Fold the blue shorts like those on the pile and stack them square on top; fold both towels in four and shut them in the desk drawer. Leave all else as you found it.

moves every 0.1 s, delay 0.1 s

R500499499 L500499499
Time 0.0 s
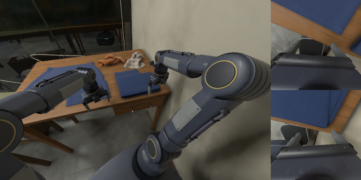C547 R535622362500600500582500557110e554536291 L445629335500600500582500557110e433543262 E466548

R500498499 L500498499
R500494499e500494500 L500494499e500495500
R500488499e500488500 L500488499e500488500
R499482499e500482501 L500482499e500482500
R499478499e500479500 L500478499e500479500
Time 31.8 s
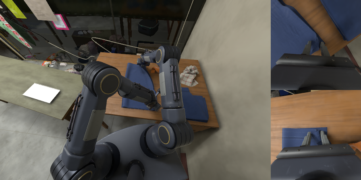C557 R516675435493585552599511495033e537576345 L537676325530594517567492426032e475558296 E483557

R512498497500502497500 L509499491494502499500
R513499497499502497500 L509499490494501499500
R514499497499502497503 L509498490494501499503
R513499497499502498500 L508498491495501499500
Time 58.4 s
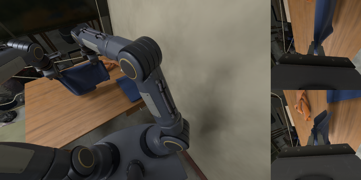C557 R434611373480593531549537421010e504545302 L391611346480593532549538422010e406539251 E483557

hold
hold
hold
hold
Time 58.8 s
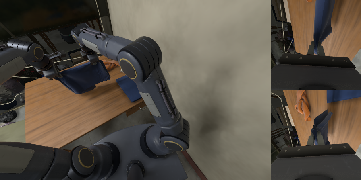C557 R434611373480593531549537421010e504545302 L391611346480593532549538422010e406539251 E483557

hold
hold
hold
hold
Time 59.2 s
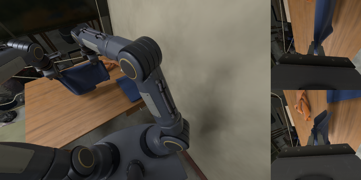C557 R434611373480593531549537421010e504545302 L391611346480593532549538422010e406539251 E483557

hold
hold
hold
hold
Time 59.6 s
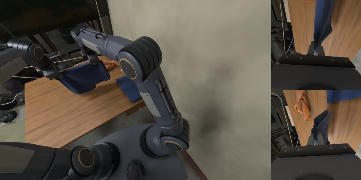C557 R434611373480593531549537421010e504545302 L391611346480593532549538422010e406539251 E483557

hold
hold
hold
hold
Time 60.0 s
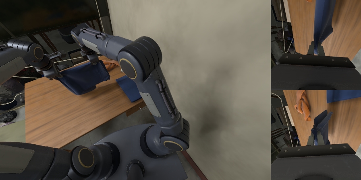C557 R434611373480593531549537421010e504545302 L391611346480593532549538422010e406539251 E483557

hold
hold
hold
hold
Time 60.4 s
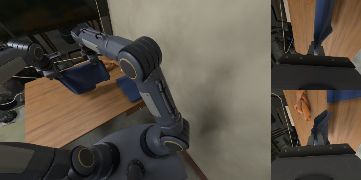C557 R434611373480593531549537421010e504545302 L391611346480593532549538422010e406539251 E483557

hold
hold
hold
hold
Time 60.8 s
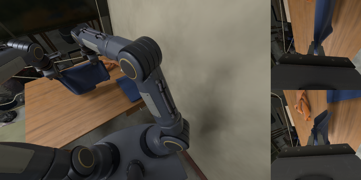C557 R434611373480593531549537421010e504545302 L391611346480593532549538422010e406539251 E483557

hold
hold
hold
hold
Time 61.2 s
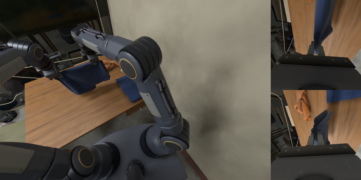C557 R434611373480593531549537421010e504545302 L391611346480593532549538422010e406539251 E483557

hold
hold
hold
hold
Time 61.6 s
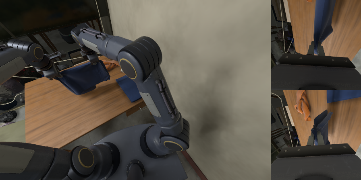C557 R434611373480593531549537421010e504545302 L391611346480593532549538422010e406539251 E483557

hold
hold
hold
hold
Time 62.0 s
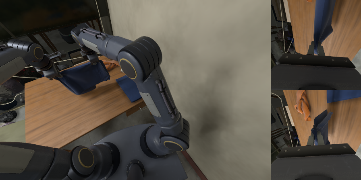C557 R434611373480593531549537421010e504545302 L391611346480593532549538422010e406539251 E483557

hold
hold
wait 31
R502499500 L502499500
R505499501501500500500 L505499502
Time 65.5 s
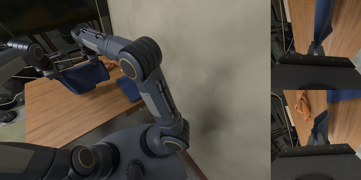C557 R434611373480593531549537421010e504545302 L391611346480593532549538422010e406539251 E483557

R509498504 L508498504
R514498509 L514497508501500500500
R519498513501500501500 L520497512
R525498517 L525497517501500501500
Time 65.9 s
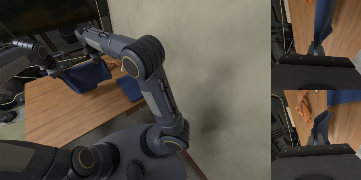C557 R438611376480593532549538422010e506544303 L395611349480593532550538422010e407539253 E483557

R529497519502500500500 L528497519501500501500
R532497522502500500500 L531497522502500501500
R535496524502500500500 L535497524502500501500
R537497524502500500500 L537497524502500501500
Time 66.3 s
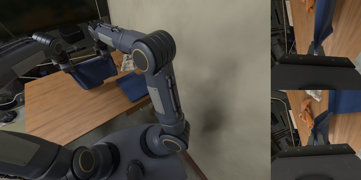C557 R451610385479592534549540423010e512542306 L407610358479592534549540423010e408541261 E483557

R538496525503500500500 L537496525502500502500
R538497525 L537496525
R538497525502500501500 L538497525502500501500
R535497524503500501500 L535498524502500501500e513510528
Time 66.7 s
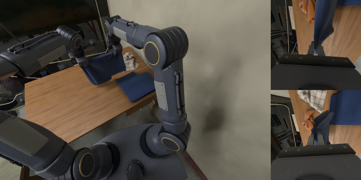C557 R466609396479591537549542424010e520541310 L423609369477591535548542423010e412543273 E483557

R533497521 L532497521502500501500
R530498519502501500500 L530498519502500501500
R526498516502500500500 L526498516502501501500
R523498513502500500500 L523499513
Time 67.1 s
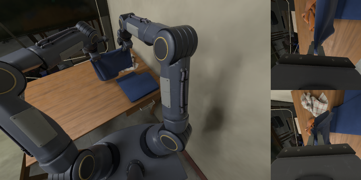C557 R480609406478589540548545425010e527542313 L437609379476589538548545424010e418547284 E483557

R522499512502500500500 L522499512502500501500
R522500512 L521499512
R522500512502500500500 L521499512
R521499512 L521500512501500501500
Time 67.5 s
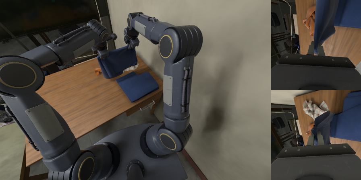C557 R489609411478588541549547426010e532543315 L446608385475589539547547425010e425549290 E483557

R521499512502500500500 L521500511
R520500511 L520500511502500500500
R519501510502500499500 L518501510
R516501510 L516501509501500501500
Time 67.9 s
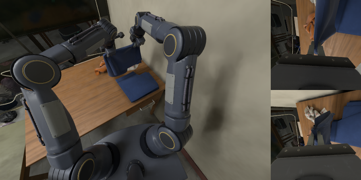C557 R498609417478587543549548427010e535544318 L455609390475588541547548426010e432553296 E483557

R514501509 L514500508501500501500
R513501507502500500500 L513501506
R511501505 L511501505501500501500
R507500503 L507501503
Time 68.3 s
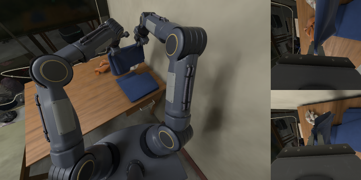C557 R504611421478587545549550428010e538545320 L461610394474587541547549426010e438556300 E483557

R504502501 L504502501501500500500
R503505497501500500500 L502504497
R503508493 L503508493501500500500
R506512489 L505512489e495499499
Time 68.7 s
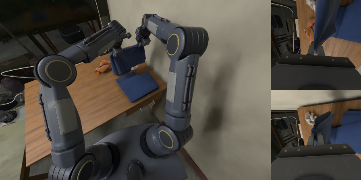C557 R506613421478586546549550429010e539545320 L463612394473587542546550427010e440557301 E483557

R508517485501500500500 L508517485501500501500
R510520483 L509520483
R511522481 L511523480
R511522480 L511523480
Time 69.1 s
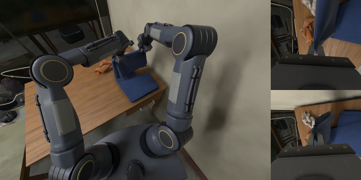C557 R510621415478586546549551429010e542543317 L467621388472586543546551427010e438555300 E483557

R511522480 L511522480
R511521481501500500500 L510521481
R509518484 L509518484
R506512488 L506513488
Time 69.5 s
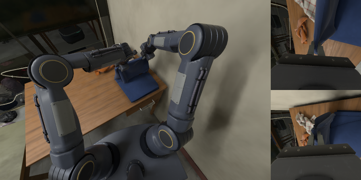C557 R515631408478585547549552430010e546541315 L471630381472586543546551427010e439554299 E483557

R504508492 L504508491
R502503496 L502503495
hold
hold
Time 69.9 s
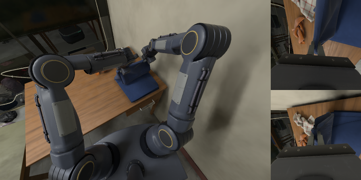C557 R516634405478585547549552430010e547541314 L473633378473586543546551427010e440554299 E483557

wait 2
R499499498
R498499498 L498499498
hold
L498499499501500500500
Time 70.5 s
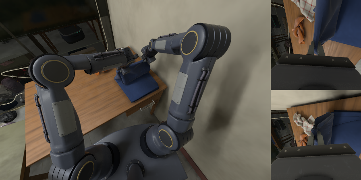C557 R516634405478585547549551430010e547541314 L473633378473586543546551427010e440554299 E483557

hold
hold
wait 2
R501500497 L501501496
R503502494 L503503493
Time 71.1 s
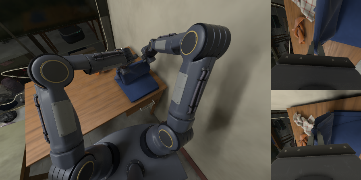C557 R516634405478585547549551430010e547541314 L473634378473586544546551428010e440553299 E483557

R505506490 L505506489
R508509486 L507509486
R510512482500500501500 L510512483
R512513480 L512514480
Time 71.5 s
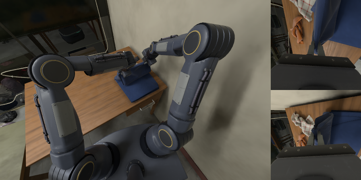C557 R518637402478585547549551429010e549540313 L475636374473586544546552428010e441553298 E483557

R512515480501500500500 L513515479501500501500
R513516479 L512516478e508502501
R513516478 L512516479
R512516479 L512516480
